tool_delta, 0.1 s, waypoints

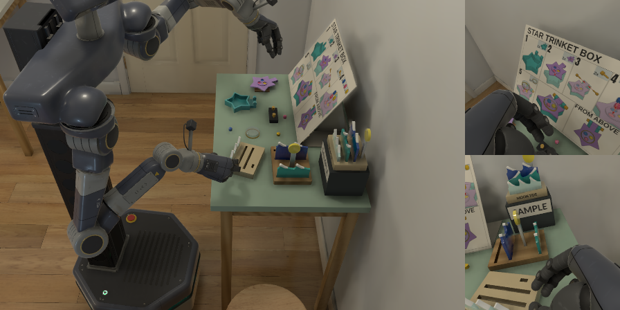R 0 1019 967, 29 68 67, 92 -1 -39, 13, tips 15 33 124, 24 61 126, 6 61 125, -10 40 65, -21 39 59. L 145 801 1250, 31 88 -37, -51 -18 -84, 13, tips 15 -33 124, 24 -60 126, 6 -61 125, -10 -40 66, -22 -39 59. Base. Camera 1103, 1 71 70, 100 -1 0

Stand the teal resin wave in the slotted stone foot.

R493553452492497510501t500501500i499500500m500500500r500500500l501500500 L500499501499500501501t500501500i500500500m500500500r500500500l500500500 B500500500
